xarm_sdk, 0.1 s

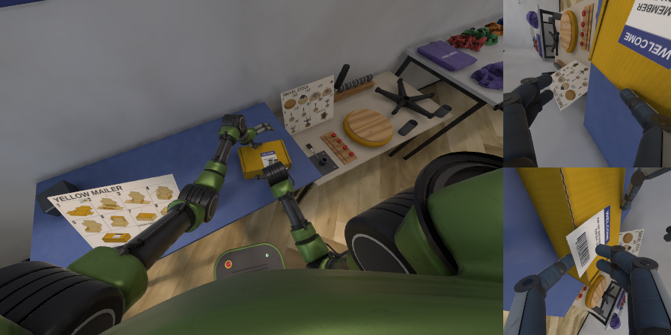R 491 -202 98, 77 -23 -60, 61 -4 79, 26, tips 0 -24 146, 12 20 146, -12 19 146. L 651 -197 139, 25 -83 -51, -14 48 -86, 91, tips 0 54 146, 12 -54 147, -12 -54 147. Base. Camera 94 -14 853, 48 -10 -87, -20 -98 0
right.set_servo_cartesian([490.6, -202.2, 98.1, 127.2, 6.4, 78.3])
right.set_gripper_position(175)
right.move_thumb(0.0, -23.6, 146.0)
right.move_index(11.5, 19.5, 146.4)
right.move_middle(-11.5, 19.4, 146.5)
left.set_servo_cartesian([651.0, -197.1, 139.1, -120.4, 0.1, -163.4])
left.set_gripper_position(613)
left.move_thumb(0.0, 54.2, 145.5)
left.move_index(11.5, -53.9, 146.8)
left.move_middle(-11.5, -53.8, 146.7)
base.move(0.0, 0.0, 0.0)

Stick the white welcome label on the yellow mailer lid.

right.set_servo_cartesian([491.4, -202.3, 97.9, 127.3, 6.5, 78.3])
right.set_gripper_position(174)
right.move_thumb(0.0, -23.6, 146.1)
right.move_index(11.5, 19.0, 146.7)
right.move_middle(-11.5, 19.5, 146.4)
left.set_servo_cartesian([650.7, -194.8, 129.6, -120.5, 0.0, -163.4])
left.set_gripper_position(775)
left.move_thumb(0.0, 78.1, 139.5)
left.move_index(11.5, -53.8, 146.5)
left.move_middle(-11.5, -53.1, 146.9)
base.move(0.1, 0.2, 0.0)
